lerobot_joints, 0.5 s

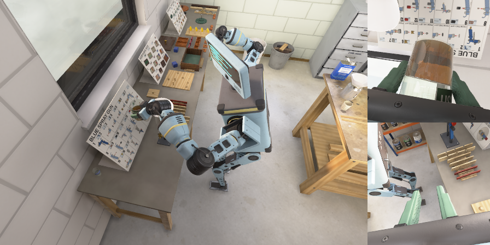R joints 115 111 -67 117 -33 95 -64, 262 -410 1166, 9 73 -67, 99 -11 1, 30. L joints 149 56 -103 103 85 -57 -145, 608 265 1246, 77 -24 -60, 30 95 0, 74. Torso joints 439. Base. Camera 218 911 2079, 12 -59 -79, -98 -21 1
{"right_j1.pos": 114.6, "right_j2.pos": 111.0, "right_j3.pos": -66.5, "right_j4.pos": 116.9, "right_j5.pos": -32.9, "right_j6.pos": 94.6, "right_j7.pos": -64.2, "right_grip.pos": 27, "left_j1.pos": 149.4, "left_j2.pos": 56.4, "left_j3.pos": -103.1, "left_j4.pos": 103.1, "left_j5.pos": 84.9, "left_j6.pos": -56.5, "left_j7.pos": -144.8, "left_grip.pos": 68, "t1.pos": 438.7, "forward.pos": 0.0, "left.pos": 0.0, "turn_left.pos": 0.0}

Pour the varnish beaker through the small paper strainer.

{"right_j1.pos": 114.6, "right_j2.pos": 110.9, "right_j3.pos": -66.5, "right_j4.pos": 116.8, "right_j5.pos": -33.0, "right_j6.pos": 94.6, "right_j7.pos": -64.2, "right_grip.pos": 27, "left_j1.pos": 151.5, "left_j2.pos": 66.0, "left_j3.pos": -104.3, "left_j4.pos": 116.4, "left_j5.pos": 81.9, "left_j6.pos": -58.2, "left_j7.pos": -140.8, "left_grip.pos": 62, "t1.pos": 438.6, "forward.pos": 0.1, "left.pos": -0.2, "turn_left.pos": 0.0}
